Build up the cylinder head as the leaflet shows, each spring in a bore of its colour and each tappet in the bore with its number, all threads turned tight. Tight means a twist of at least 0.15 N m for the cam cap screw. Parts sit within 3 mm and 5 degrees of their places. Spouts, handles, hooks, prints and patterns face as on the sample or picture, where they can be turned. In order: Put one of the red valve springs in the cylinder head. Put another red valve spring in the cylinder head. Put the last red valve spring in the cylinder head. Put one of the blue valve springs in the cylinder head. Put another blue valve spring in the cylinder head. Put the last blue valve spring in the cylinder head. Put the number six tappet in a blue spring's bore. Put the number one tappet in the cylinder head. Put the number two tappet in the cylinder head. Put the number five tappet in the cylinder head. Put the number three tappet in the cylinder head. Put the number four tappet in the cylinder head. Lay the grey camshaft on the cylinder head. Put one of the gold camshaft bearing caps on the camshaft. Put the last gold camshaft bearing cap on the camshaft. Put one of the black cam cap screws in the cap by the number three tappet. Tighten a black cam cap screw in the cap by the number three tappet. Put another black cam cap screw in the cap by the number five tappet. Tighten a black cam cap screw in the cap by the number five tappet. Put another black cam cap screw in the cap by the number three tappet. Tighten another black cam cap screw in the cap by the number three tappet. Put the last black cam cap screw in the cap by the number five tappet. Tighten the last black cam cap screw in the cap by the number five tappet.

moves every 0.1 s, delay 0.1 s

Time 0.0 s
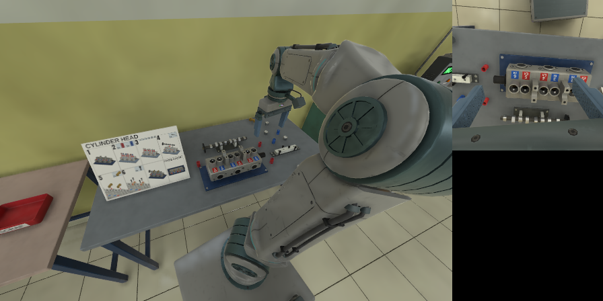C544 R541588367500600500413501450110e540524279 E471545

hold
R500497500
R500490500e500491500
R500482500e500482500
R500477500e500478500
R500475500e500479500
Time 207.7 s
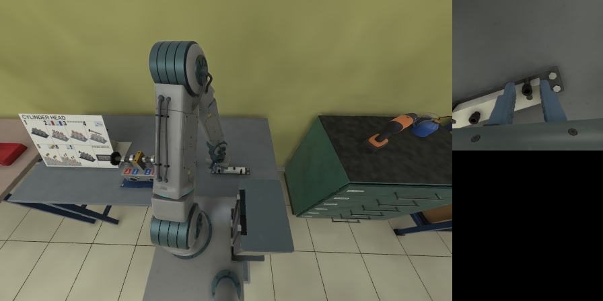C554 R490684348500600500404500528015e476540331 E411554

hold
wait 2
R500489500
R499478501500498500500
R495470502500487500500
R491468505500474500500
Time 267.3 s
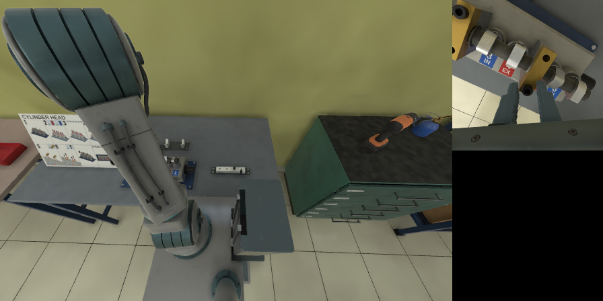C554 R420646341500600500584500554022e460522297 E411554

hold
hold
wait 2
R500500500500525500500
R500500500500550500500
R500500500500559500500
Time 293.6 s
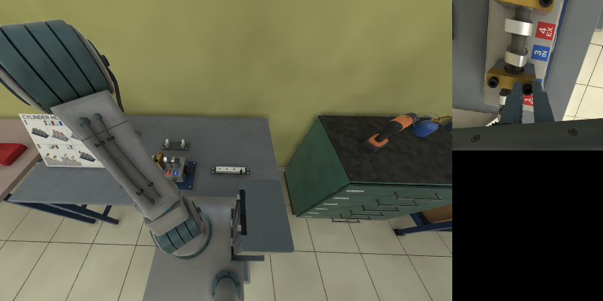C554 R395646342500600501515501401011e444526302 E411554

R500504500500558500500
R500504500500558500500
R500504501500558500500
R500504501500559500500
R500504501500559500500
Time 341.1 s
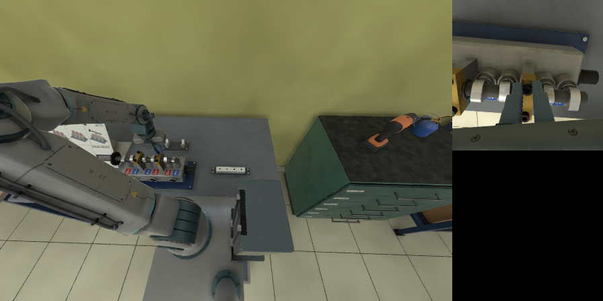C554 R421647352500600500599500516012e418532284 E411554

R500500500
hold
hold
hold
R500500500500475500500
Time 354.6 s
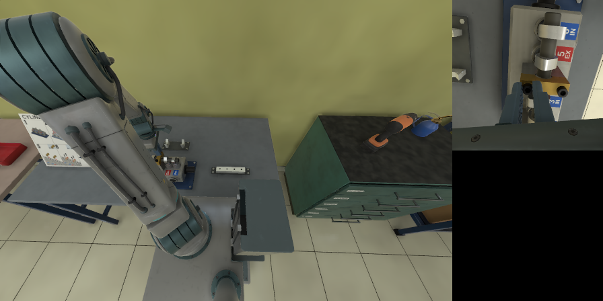C554 R421647352500600500506500400012e448524297 E411554

R501500500500560500500
R501500501500559500500
R501500501500559500500
R501500501500560500500
R501500501500560500500
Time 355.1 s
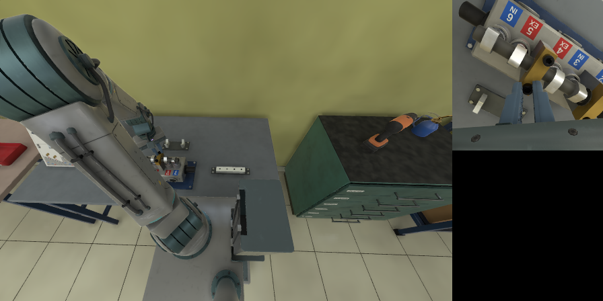C554 R421647352500600500414500450012e443524295 E411554

R501500501500560500500
R501500501500559500500
R501500501500559500500
R501500501500560500500
R501500501500560500500
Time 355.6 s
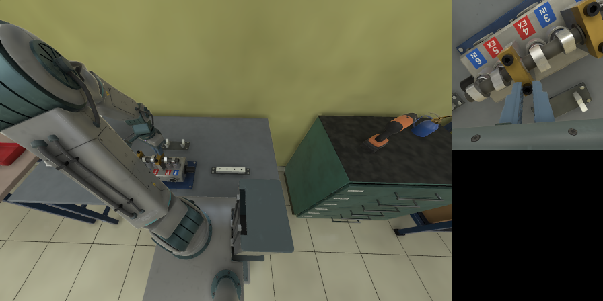C554 R421647352500600500416500555012e438525293 E411554

R501500501500559499500
R501500501500559499500
R501500500500560500500
R501500500500560500500
R501500500500560499500
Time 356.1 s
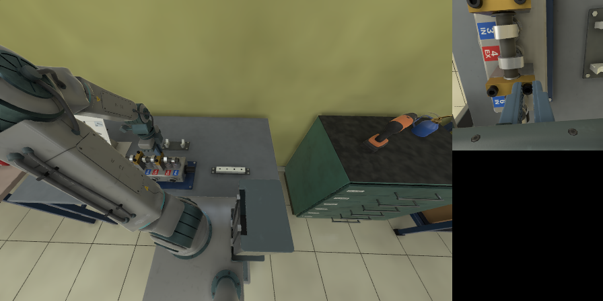C554 R421647352500600500511500599012e430527289 E411554

R501500500500560499500
R501500501500560500500
R500500501500560500500
R501500501500556499500e464521487
R501501501501535499500e470518489
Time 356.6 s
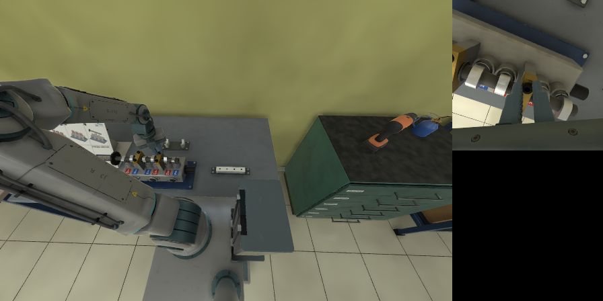C554 R421646352499600499597501524011e413535282 E411554

R501501501501513499500
hold
hold
R501501501500500500523
hold
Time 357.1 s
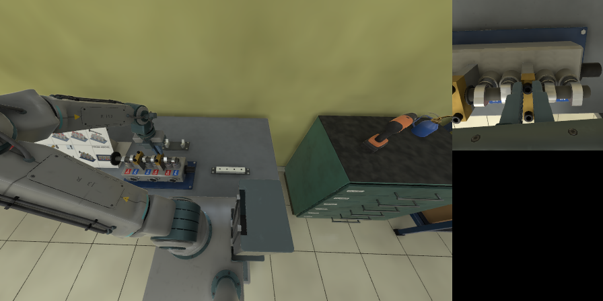C554 R421647352500600500600500504011e410537281 E411554

hold
hold
hold
hold
R500492500500496500500e498501493
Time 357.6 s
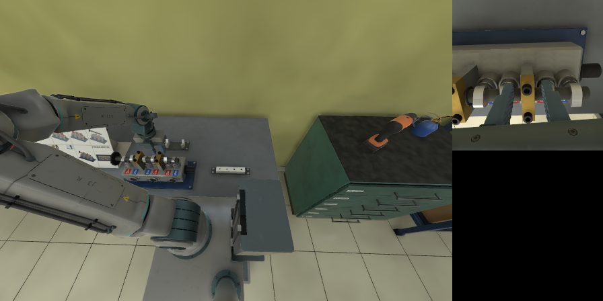C554 R421647352500600500600500504034e410537281 E411554

R500486500500488500500e499500490
R500488499500473500500e509493495
R500493500500459500500
R501495501500451500500
R500496500500449500500e533481509
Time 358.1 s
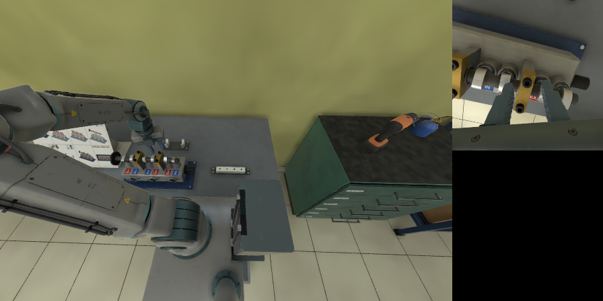C554 R421642352500600500587500549034e417533280 E411554

R500496500500450500500e532483510
R500495501500450500500
R500496500500450500500
R499496499500449500500
R500496500500449500500
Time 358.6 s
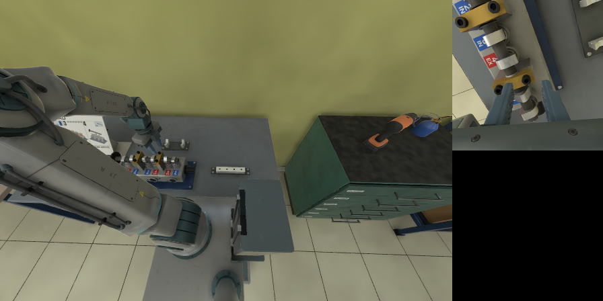C554 R421640352500600500521500598034e429527284 E411554

R500495501500450500500
R500496500500450500500
R500496499499450500500
R501496499499450500500
R500496500500449500500
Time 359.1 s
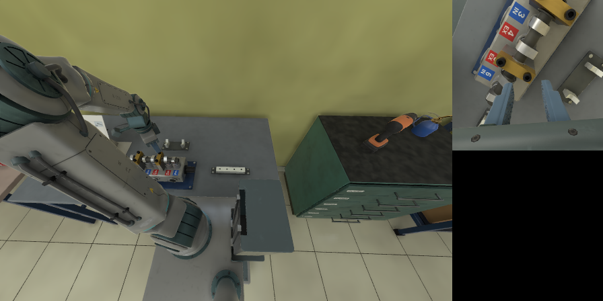C554 R421638352500600500434500575034e439523286 E411554

R500496500500449500500
R500495500500450500500
R500496500500450500500
R500496500500449500500
R500496500500449500500
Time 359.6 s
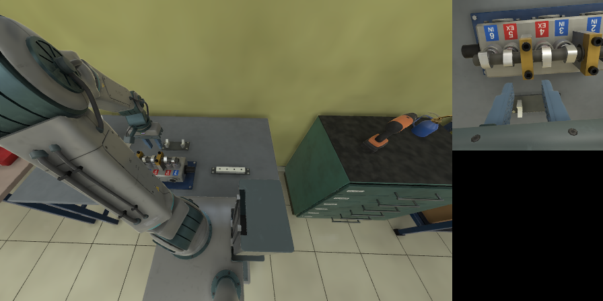C554 R421636352501600500400501491034e445522287 E411554

R500496500500449500500
R500496500500450500500
R500495501500450500500
R500495500500449500500
R500496500500449500500
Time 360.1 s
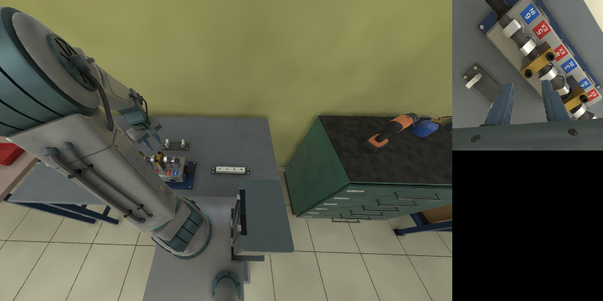C554 R421633352500600501449501414034e449521288 E411554

R500496500500449500500
R499496500500449500500
R500496500500450500500
R500496500500450500500
R500496500500449500500
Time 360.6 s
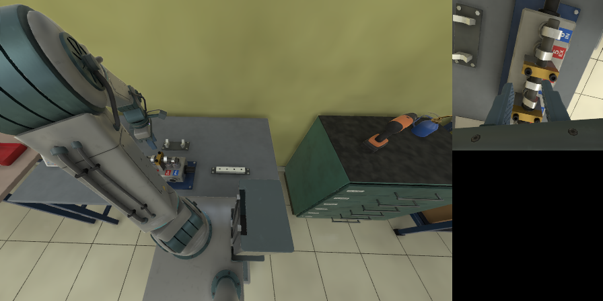C554 R421631352500600500548500412034e452520288 E411554

R500496500500449500500
R500496500500450500500
R500496499500452500500
R500496500500460500500
R500497500500471500500
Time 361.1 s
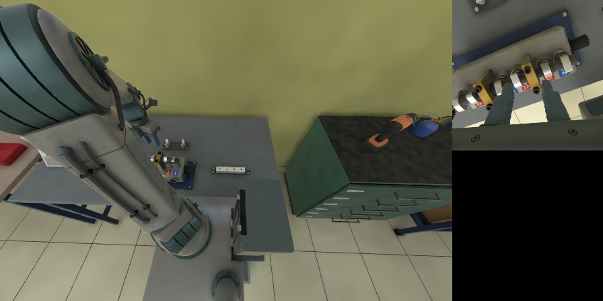C554 R421629352500600500597500477034e454520287 E411554

R500499500500485500500
hold
hold
R500500500500500500500
hold
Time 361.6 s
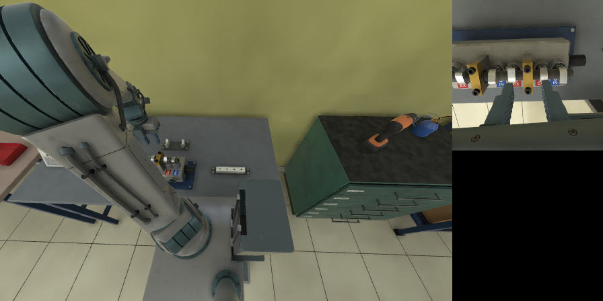C554 R421628352500600500600500504034e454520287 E411554

hold
hold
hold
hold
hold
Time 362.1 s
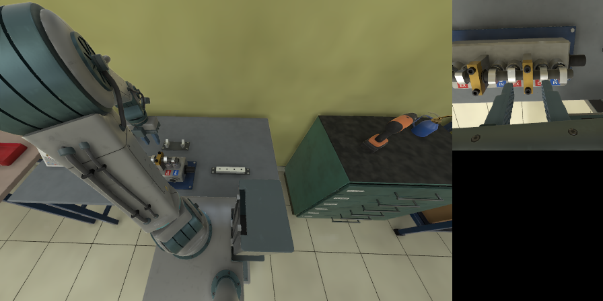C554 R421628352500600500600500504034e454520287 E411554

hold
hold
hold
hold
hold
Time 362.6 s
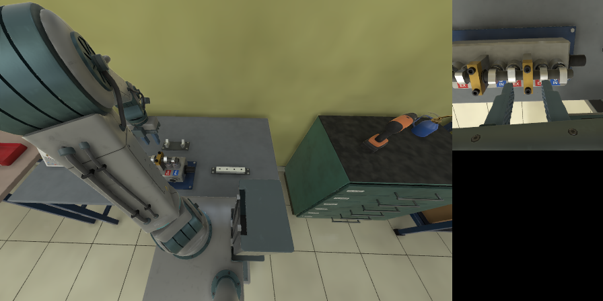C554 R421628352500600500600500504034e454520287 E411554

done
